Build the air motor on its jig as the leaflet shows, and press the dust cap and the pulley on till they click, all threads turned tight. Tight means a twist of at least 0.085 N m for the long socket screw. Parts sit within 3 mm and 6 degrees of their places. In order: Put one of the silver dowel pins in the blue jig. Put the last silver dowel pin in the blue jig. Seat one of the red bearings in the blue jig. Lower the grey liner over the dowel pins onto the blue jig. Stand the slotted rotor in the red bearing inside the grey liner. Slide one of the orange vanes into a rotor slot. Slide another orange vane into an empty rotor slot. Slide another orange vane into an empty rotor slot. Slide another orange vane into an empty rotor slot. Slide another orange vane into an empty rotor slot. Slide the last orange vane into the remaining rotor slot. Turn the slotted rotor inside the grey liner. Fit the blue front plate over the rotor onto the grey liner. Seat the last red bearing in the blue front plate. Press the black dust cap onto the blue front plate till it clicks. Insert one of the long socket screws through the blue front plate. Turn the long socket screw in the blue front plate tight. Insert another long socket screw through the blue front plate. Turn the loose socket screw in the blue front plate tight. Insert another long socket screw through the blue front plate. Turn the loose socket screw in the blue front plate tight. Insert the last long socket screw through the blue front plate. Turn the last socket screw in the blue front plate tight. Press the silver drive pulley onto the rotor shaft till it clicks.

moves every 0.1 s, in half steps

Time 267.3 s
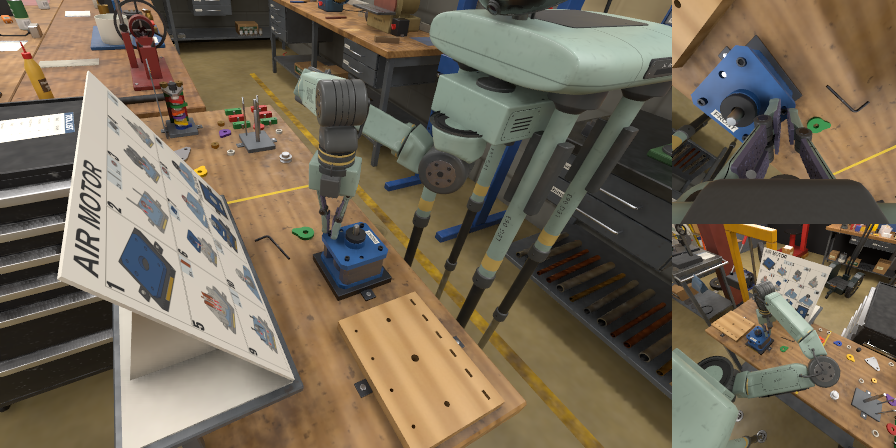C539 R503611382500600501402500521008e491575467

hold
hold
R500504500500506500500
R500504500499520502500
R503504499499558502500
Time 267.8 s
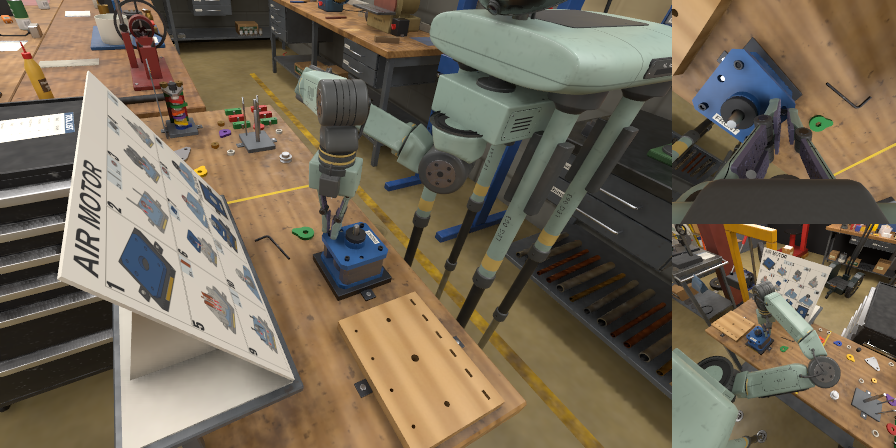C539 R503611382500600500405500531008e492574468

R504504497500596500500e527448517
R504504497500618500500
R505504496500622500500e527450509
R503504495500622500500e515468501
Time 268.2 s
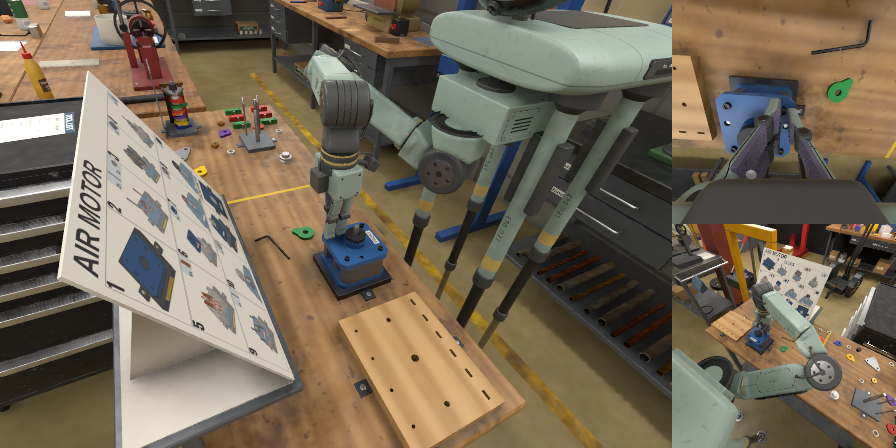C539 R504611381500600500458500591008e497564470

R501504494498620499500e505488496
R501504494498622499500e496504495
R499504493500622500500e492506494
R499504493500620500500e493506492
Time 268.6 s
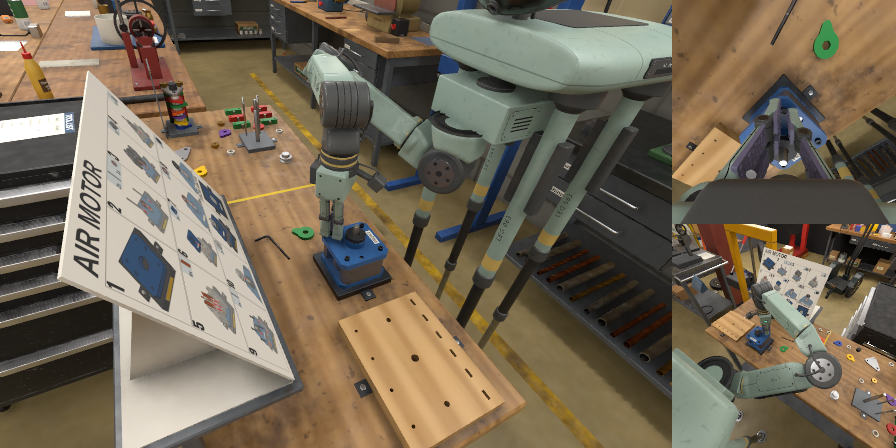C539 R504611380500600501541500591008e497562469

R497504494500624500500e498500495
R497504494498624499500e497504496
R494504495498622499500e496504498
R494504495498620499500e500498500
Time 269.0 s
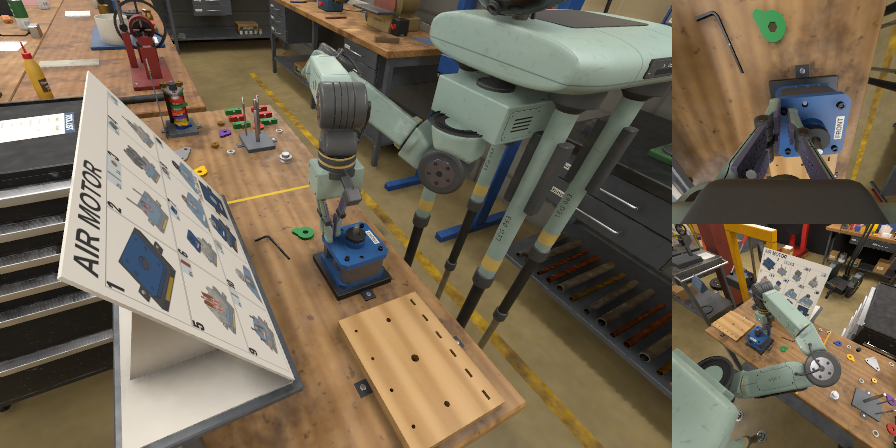C539 R503611379500600500596499527008e497563468

R493504496499620502500e502498501
R492504498499622502500e499506502
R494504499500624500500e501502503
R493504501500622500500e503498504
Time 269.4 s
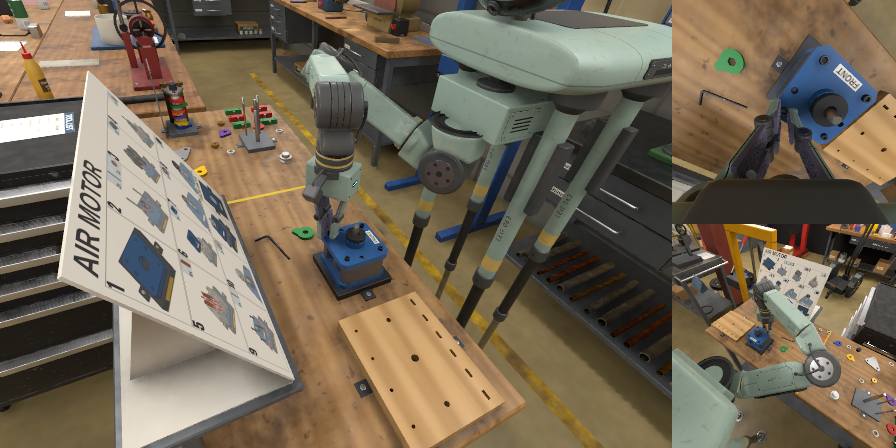C539 R502611380501600501583500444008e497562469

R493504501499624502500e500504504
R495504502499622502500e501504507
R495504504499622502500e505496507
R495504504499620502500e503500506
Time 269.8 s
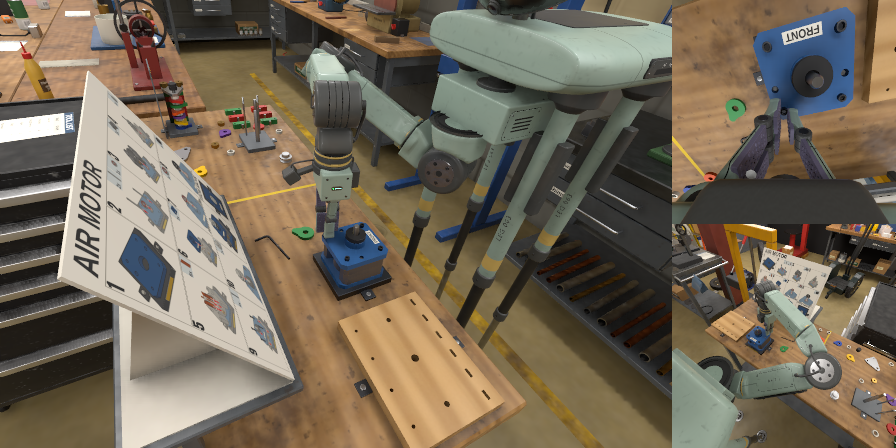C539 R501611380500600500522500403008e498562470

R497504505500624500500e502504505
R498504504500622500500e500508504
R500504504500622500500e504498505
R503504504499622502500e520472508
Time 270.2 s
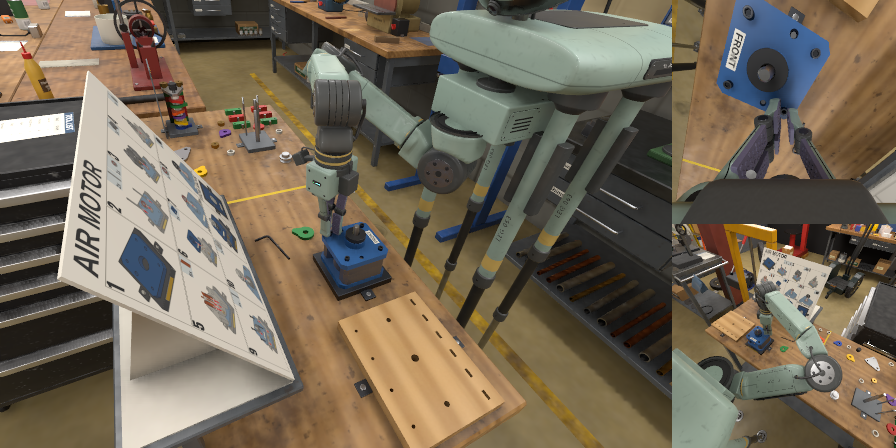C539 R502611381501600500440500420008e498563471

R503504504502616501500e517476507
R501504503502574501500e504496502
hold
hold
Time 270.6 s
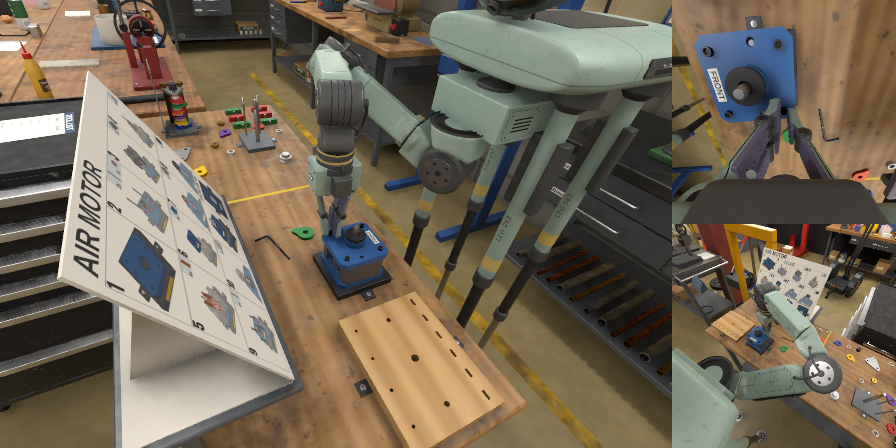C539 R502611382500600500407500463008e500560472

R497504501500500500500
R497504501500500500506
hold
R498502499502494501500
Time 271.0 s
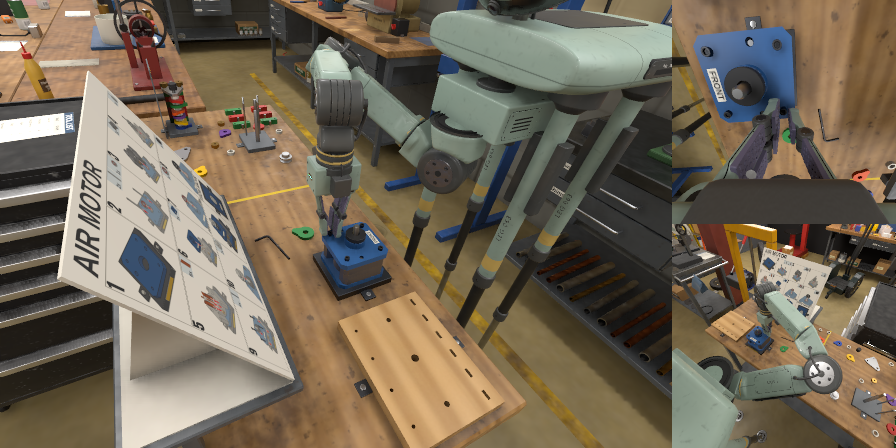C539 R502611382500600499407500463013e500560472

R499504497502454501500
R500504496500412500500
R501504494500388500500e460566481
R503500495500384500500e465556480
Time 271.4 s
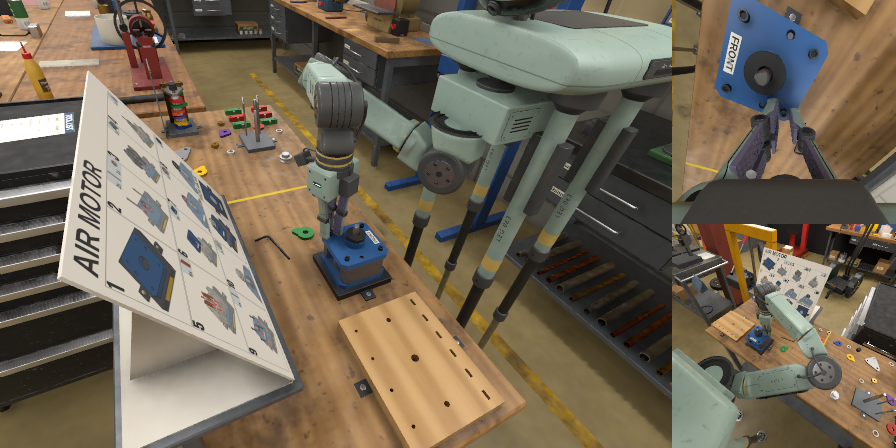C539 R502611381500600500447500415014e495568470

R505500496500384500500e482528486
R503500499500386500500e500496496
R502500501500386500500e501498498
R500500500500384500500e498502499
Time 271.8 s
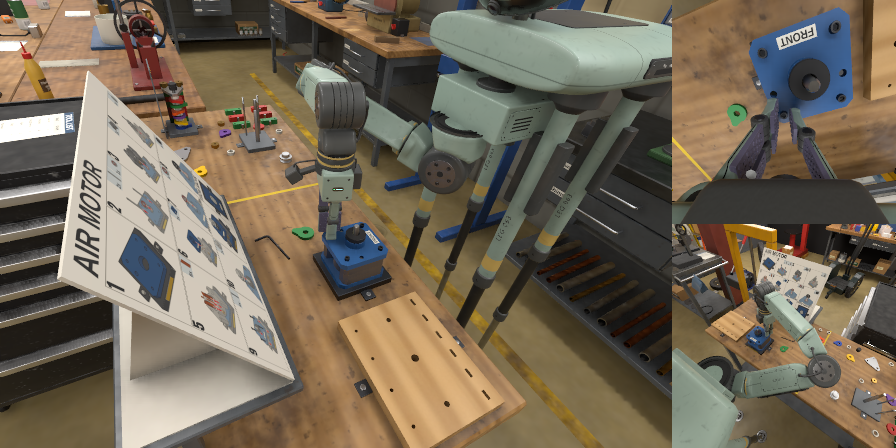C539 R503611381500600500525500403014e493571468

R500502500500386500500e502496501
R500500500500384500500e500500500
R500500500500386500500e498504499
R500500500500386500500e502496501
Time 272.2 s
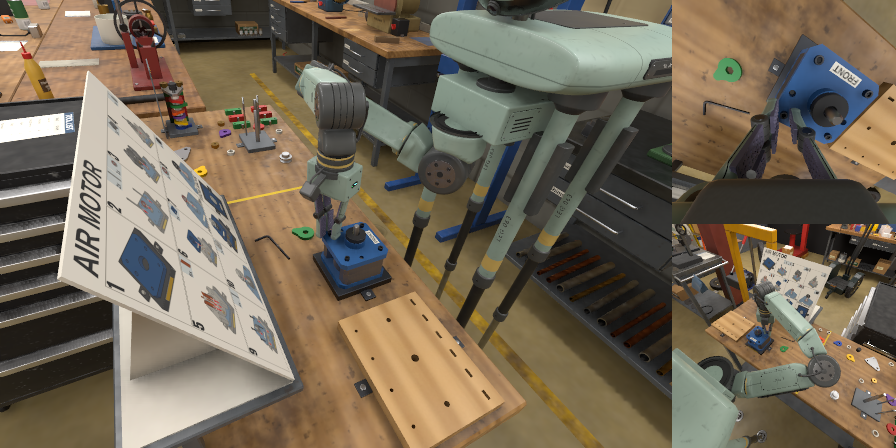C539 R502611380500600500589500454014e493572468

R500500500500386500500e500500500
R500500500500386500500e499502502
R500500500500384500500e502496501
R500500500500384500500e500500500
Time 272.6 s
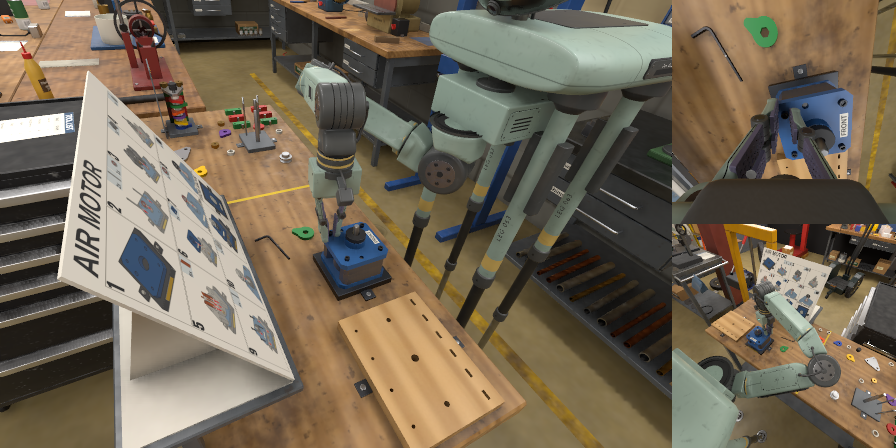C539 R502611381500600500594500534014e493571468

R500500500500386500500e498504499
R498500499500386500500e502496501
R500500500500386500500e500500500
R502500501500384500500e499504502
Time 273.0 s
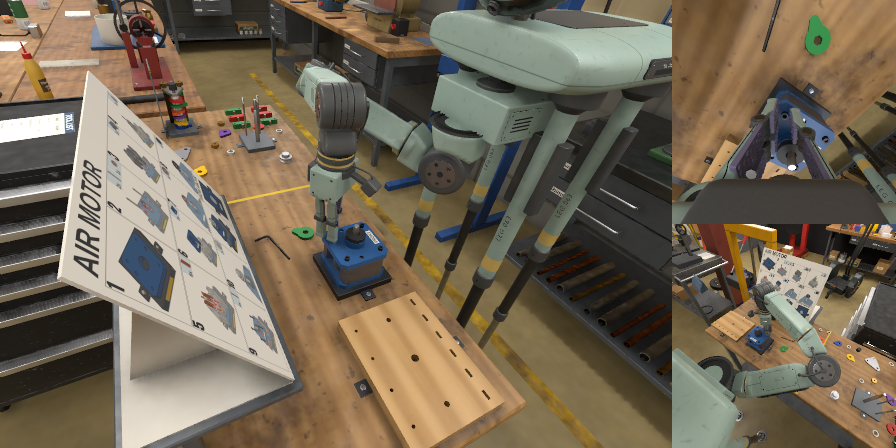C539 R503611381500600500539500592014e493571468

R502502501500384500500e503496504
R502500501500386500500e500500500
R504500502500384500500e499504502
R503500504500384500500e504496505
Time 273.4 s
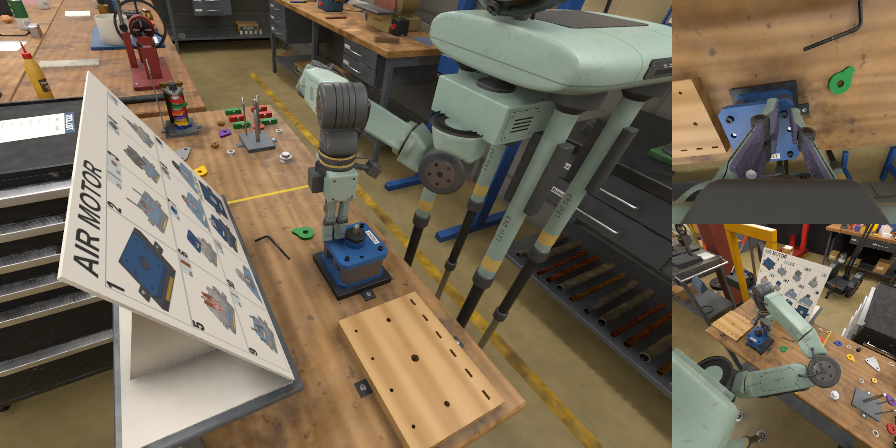C539 R503611381500600500458500591014e493572468

R502500505500386500500e502502505
R502500505500392500500e502502505
R500500504500430500500
hold
